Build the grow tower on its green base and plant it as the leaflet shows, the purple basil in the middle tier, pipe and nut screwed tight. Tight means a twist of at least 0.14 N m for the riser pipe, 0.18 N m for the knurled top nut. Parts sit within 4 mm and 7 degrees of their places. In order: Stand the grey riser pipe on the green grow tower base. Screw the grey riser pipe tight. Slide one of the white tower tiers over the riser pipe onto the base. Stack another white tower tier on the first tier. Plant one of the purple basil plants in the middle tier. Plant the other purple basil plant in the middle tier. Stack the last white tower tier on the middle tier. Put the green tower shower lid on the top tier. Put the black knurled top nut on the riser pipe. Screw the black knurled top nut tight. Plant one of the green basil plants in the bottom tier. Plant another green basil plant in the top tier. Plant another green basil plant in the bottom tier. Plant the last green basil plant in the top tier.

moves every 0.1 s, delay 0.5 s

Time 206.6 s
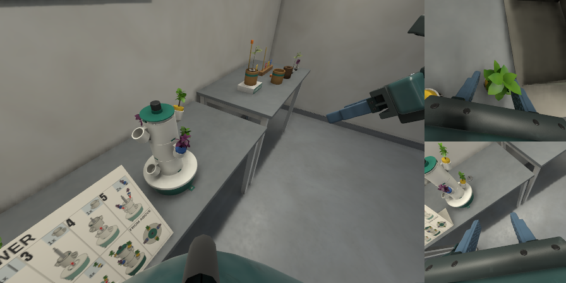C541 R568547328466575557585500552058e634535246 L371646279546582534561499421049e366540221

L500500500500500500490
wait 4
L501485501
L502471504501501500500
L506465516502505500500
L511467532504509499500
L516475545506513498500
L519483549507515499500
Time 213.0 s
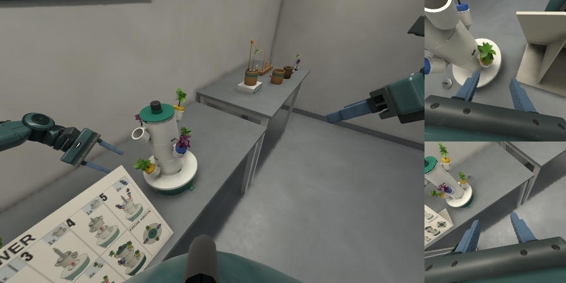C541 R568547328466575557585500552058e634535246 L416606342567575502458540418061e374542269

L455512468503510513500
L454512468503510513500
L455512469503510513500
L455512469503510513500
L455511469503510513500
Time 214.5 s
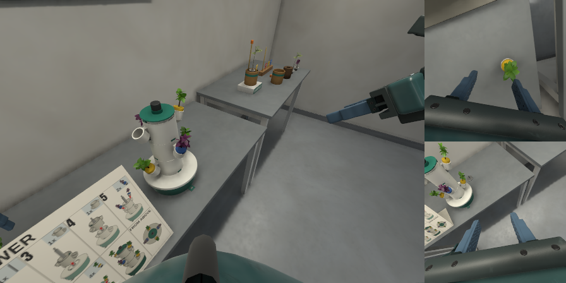C541 R568547328466575557585500552058e634535246 L346623295504600498408503460068e365539229

L500512498500500501500
L499524496
L499532496
L500535499
L499534500500500501500
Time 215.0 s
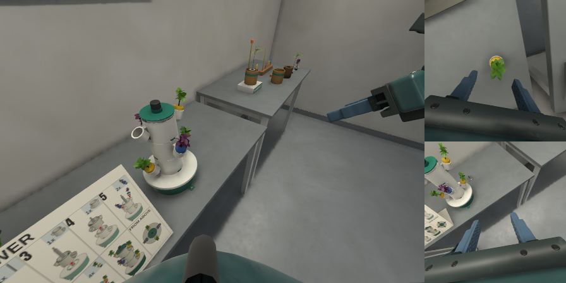C541 R568546328466575557585500552058e634535246 L343623293501600499407501462068e365539228

L500530500
L500523500
L500518500
L499510500
hold
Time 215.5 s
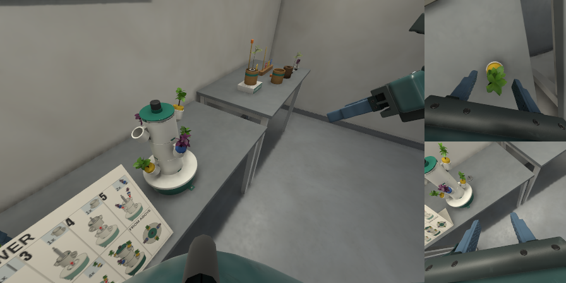C541 R568546328466575557585500552058e634535246 L342639292500600499407500462068e365541234

L500500500
L501500500500500500460
L500500500500500500460
L500500500500500500460
L500500500500500500460
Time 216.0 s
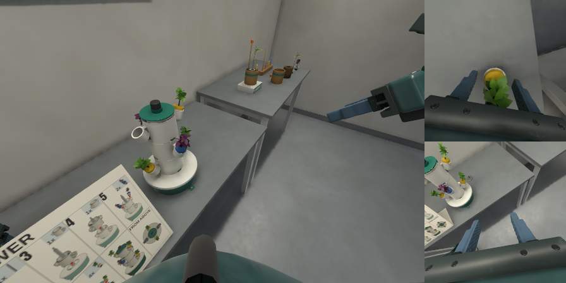C541 R568546328466575557585500552058e634535246 L342647292500600499407500462068e365543239

L500500500500500500460
L500500500500500500490
L499500500500500500490
L500500500500500500490
L500500500500500500490
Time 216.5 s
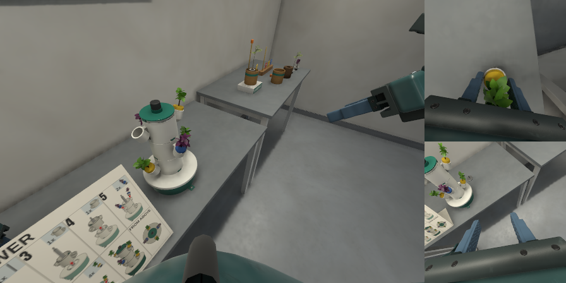C541 R568546328466575557585500552058e634535246 L343647292500600499407500462039e365543239

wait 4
L500486501
L502470503
L509459513502504500500
L517458524503507499500
L524462534504510499500
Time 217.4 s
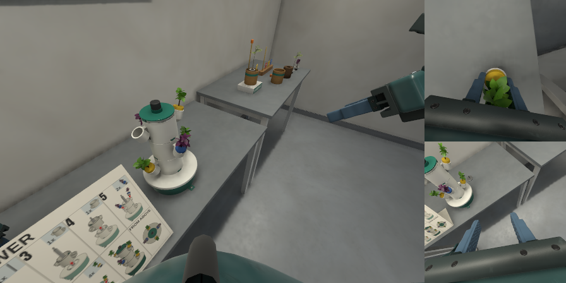C541 R568546328466575557585500552058e634535246 L343647292500600499407500462037e365543239

L528467539505512499500
L531470539506513499500
L534469538506513499500
L535469536506513499500
L537469535506513499500
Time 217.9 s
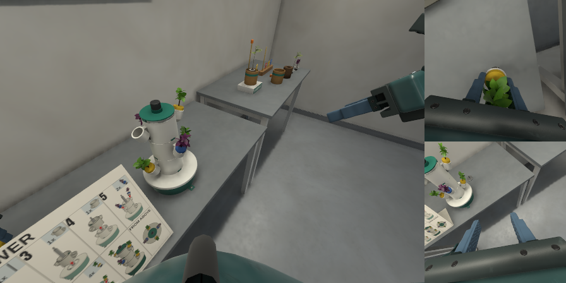C541 R568546328466575557585500552058e634535246 L347629299501600503405501469037e365540233

L538469532506513499500
L540468531506514499500
Re500500500 L541469528506514499500e502495518
L543469527506513499500
L544468524506512499500
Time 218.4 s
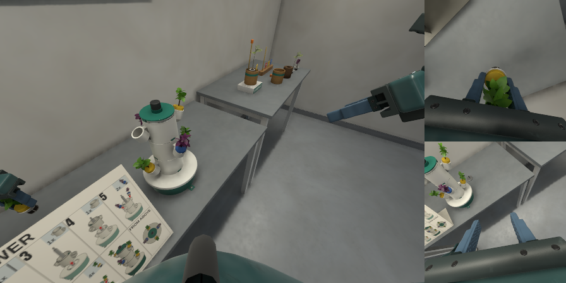C541 R568546328466575557585500552058e634535246 L364613318504599513400505492037e365540239

L545469522505513498500
L546469520505513499500
L547469518506513499500
L548469516506513499500
L549469515506512499500e509490524
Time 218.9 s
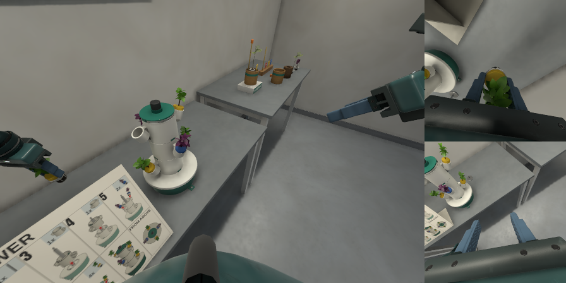C541 R568546328466575557585500552058e634535246 L386596333509597522401505516037e366538248

L549469513505512499500e510489525
L549470511505512499500e511488524
L550472509505512499500
L547476508505511499500
L537491509504508499500
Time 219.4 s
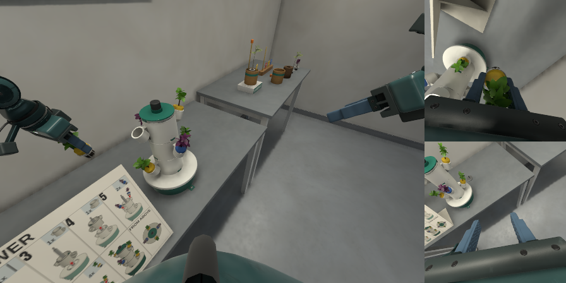C541 R568546328466575557585500552058e634535246 L411580343517594529408504539037e370535260

L525506510503504499500
L512510506501502500500
L504505502
hold
L500500500
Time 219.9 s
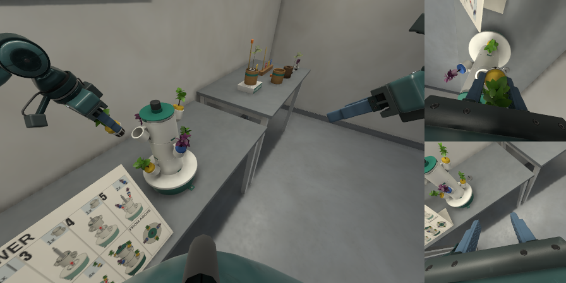C541 R568546328466575557585500552058e634535246 L436566347524591532418501558037e376530273

hold
L501501501500500498500
L503502501501501497500
L503507503
L504512505
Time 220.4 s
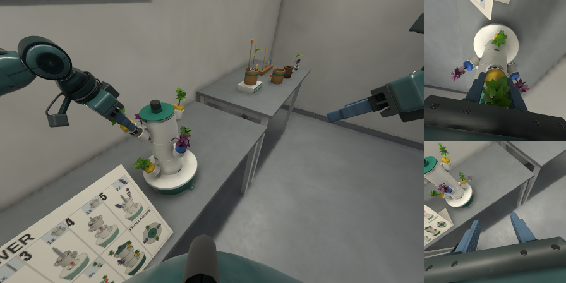C541 R568546328466575557585500552058e634535246 L441569350525591533420500560037e378531275

L504515505
L504513505
L503511504
L502508503
L501504502
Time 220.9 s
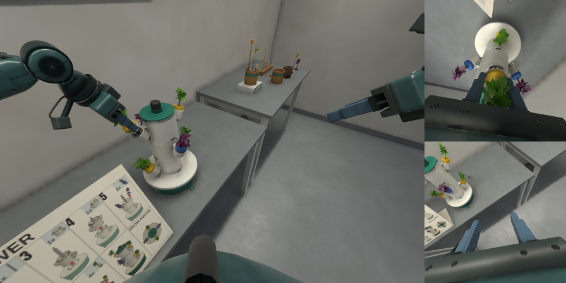C541 R568546328466575557585500552058e634535246 L442572351528590534421502561037e378532276

hold
hold
hold
L500501500500500500520
hold
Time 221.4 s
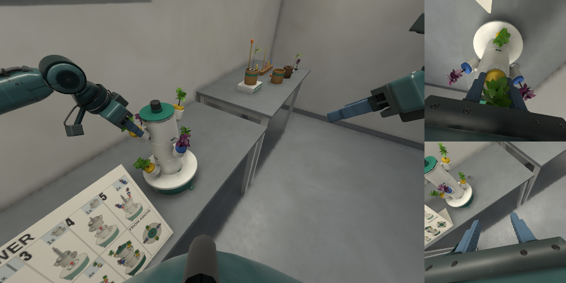C541 R568546328466575557585500552058e634535247 L444576353528590534421502561037e379534277

hold
hold
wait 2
L500497499
L496486495
L492473491e494489490
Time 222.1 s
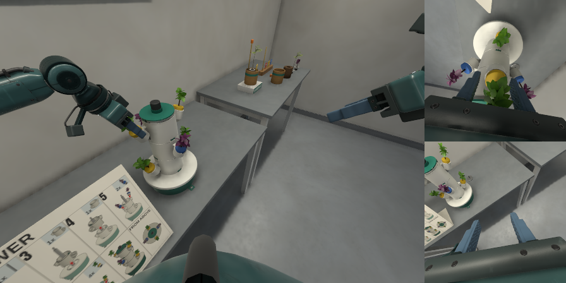C541 R568546328466575557585500552058e634535246 L444577353528590534421502561057e379534277

L489463487e492486486
L488460485499499499500e494487488
L488464485497496498500e495489489
L489471486496492496500
L493483489494488495500
L495491491492485493500
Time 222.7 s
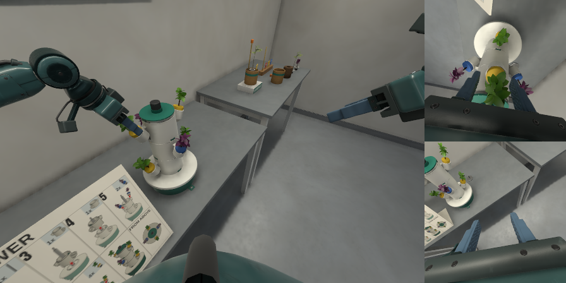C541 R568546328466575557585500552058e634535246 L441569350528590534420502561057e377530274

L497496493491484492500
L497497493491483492500
L497498493491484493500
L497498493491484493500
L498498493491484493500
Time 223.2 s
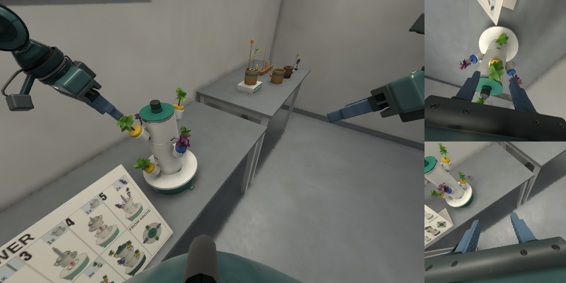C541 R568546328466575557585500552058e634535247 L436555343529590531413511549057e375527269

L498498493492484493500
L498498493492483492500
L497498493491483492500
L497499493491484492500
L498498494492484493500
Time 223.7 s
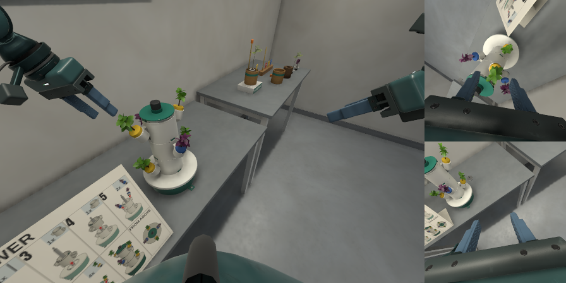C541 R568546328466575557585500552058e634535246 L434553340533591526406529518057e374527267

L498498494492484493500
L498498494491484493500e497499493
L498498493491484492500e497498492
L497497494492484492500
L497498494492484493500
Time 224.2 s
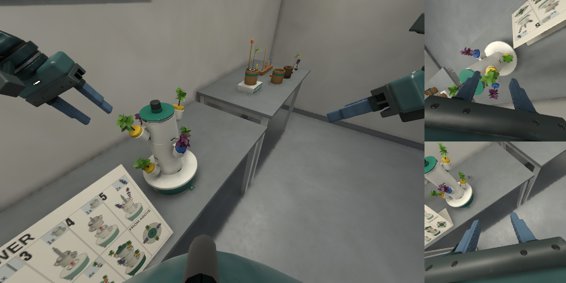C541 R568546328466575557585500552058e634535246 L433552336538590522410542485057e372528264

L498498494491484493500
L498498494491484493500
L497498494491483492500
L498497493492484492500
L498497494492484493500
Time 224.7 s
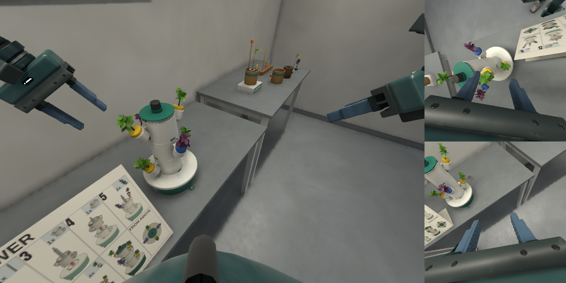C541 R568546328466575557585500552058e634535246 L432551333544587521426548453057e370528260

L498498494492484493500
L497498494491484493500
L497498494491484493500
L498497494491484492500
L498497494492483492500
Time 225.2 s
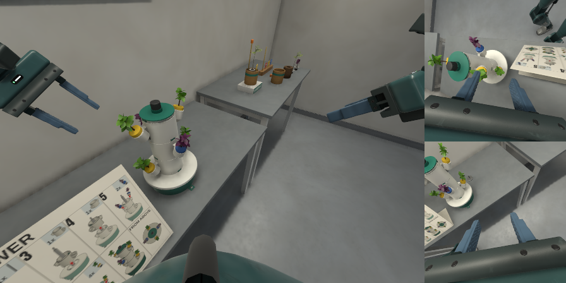C541 R568546328466575557585500552058e634535246 L431550329549585521451547427057e369529256

L497498495492484493500
L497498495492484493500
L497498494491484493500
L497497494491484492500
L497497495492484492500
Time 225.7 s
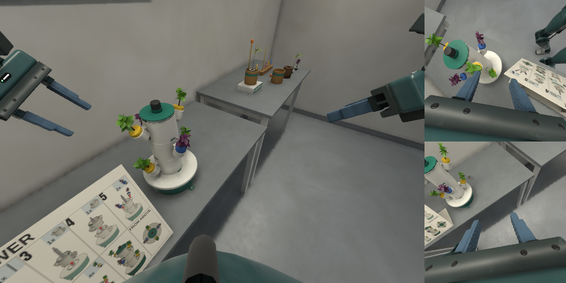C541 R568546328466575557585500552058e634535246 L429549326554581523481538409057e367531250

L497498495492484493500
L497498494491484493500
L497498494491483493500
L498498495492484493500
L498498496493486493500
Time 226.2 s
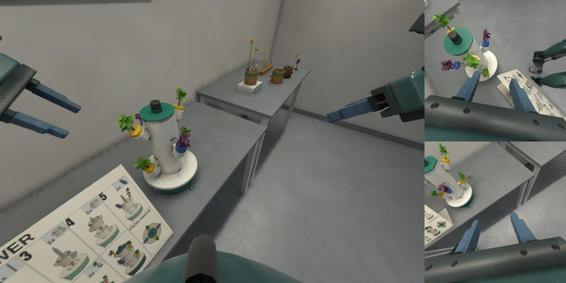C541 R568546328466575557585500552058e634535246 L428547323557578527513524404057e366532245

L498498496494489495500
L498499498496494497500
L499500500499498499500
L500500500
hold
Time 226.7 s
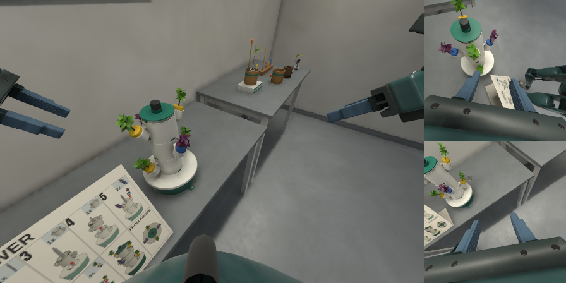C541 R568546328466575557585500552058e634535246 L426546321558575533543506410057e365534239

hold
hold
hold
hold
hold
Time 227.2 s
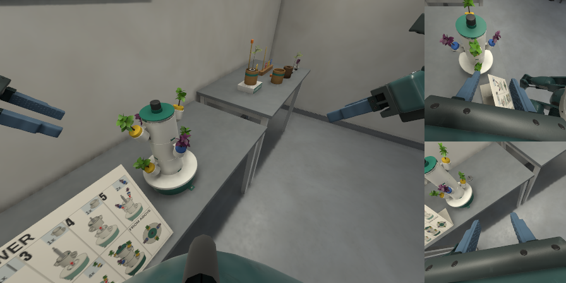C541 R568546328466575557585500552058e634535246 L426546320558574534550500414057e365534238

hold
hold
hold
hold
hold
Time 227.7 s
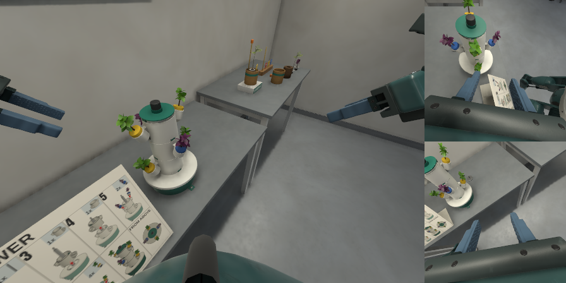C541 R568546328466575557585500552058e634535246 L426546320558574534550500414057e365534238

hold
hold
hold
hold
hold
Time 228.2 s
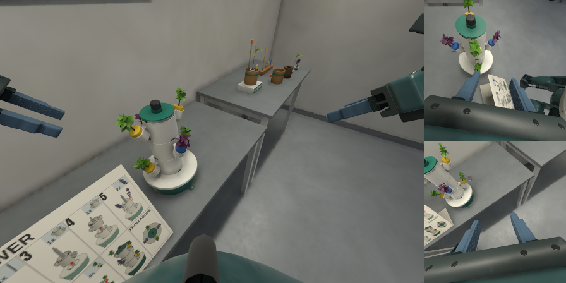C541 R568546328466575557585500552058e634535246 L426546320558574534550500414057e365534238

done
